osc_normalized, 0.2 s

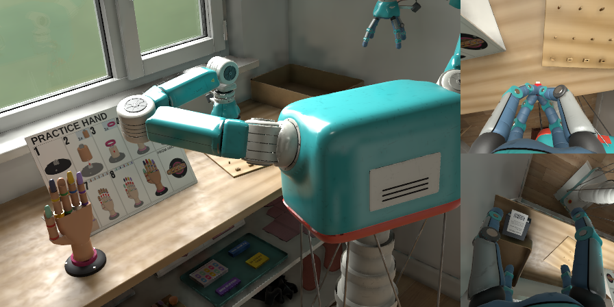R 438 -324 328, 0 0 -100, 0 100 0, 126, tips 0 -73 123, 72 0 123, 0 72 123, -72 0 123. L 361 259 138, 0 0 -100, 83 -56 0, 0, tips 0 6 121, 6 0 122, 0 -6 122, -7 0 122. Base. Camera -935 692 797, 84 -28 -46, -35 -93 -7

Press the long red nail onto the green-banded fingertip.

[0.000, 0.000, 0.000, 0.000, 0.000, 0.000, -1.00, 0.000, 0.000, 0.000, 0.000, 0.000, 0.000, 0.000, 0.000, 0.000, 0.000, 0.000, 0.000, -0.119, 0.244, 0.110, 0.003, 0.004, 0.024, 1.00, 0.000, -0.025, -0.031, -0.025, 0.000, -0.050, 0.000, 0.025, -0.050, 0.025, 0.000, -0.050, 0.000, 0.000, 0.000]
